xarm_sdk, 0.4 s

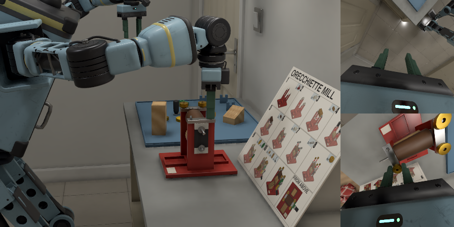R 536 -462 169, 0 0 -100, 21 98 0, 24. L 384 401 254, 0 0 -100, -89 -45 -1, 47. Base. Camera 279 -1715 543, 12 95 -28, 99 -12 -1
right.set_servo_cartesian([536.2, -461.7, 169.4, 179.7, 0.0, 167.9])
right.set_gripper_position(185)
left.set_servo_cartesian([384.0, 401.0, 253.7, -179.7, 0.1, -63.4])
left.set_gripper_position(362)
base.move(0.0, 0.0, 0.0)

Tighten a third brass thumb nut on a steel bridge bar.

right.set_servo_cartesian([536.2, -461.6, 169.4, 179.7, 0.0, 115.2])
right.set_gripper_position(3)
left.set_servo_cartesian([383.9, 401.1, 253.5, -179.7, 0.1, -63.4])
